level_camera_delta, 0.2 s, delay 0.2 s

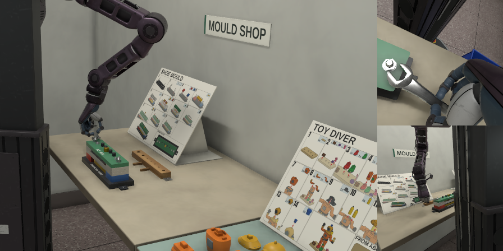R -306 521 1710, 41 91 4, -90 41 -15, 4, tips 15 25 92, 17 45 91, 6 38 53, -8 36 47, -17 33 44. Base. Camera 594, 1 27 96, 100 -4 0

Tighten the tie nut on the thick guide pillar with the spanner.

R500495511500500500496t500506496i500496498m500500500r500499500l500501500 B500500500
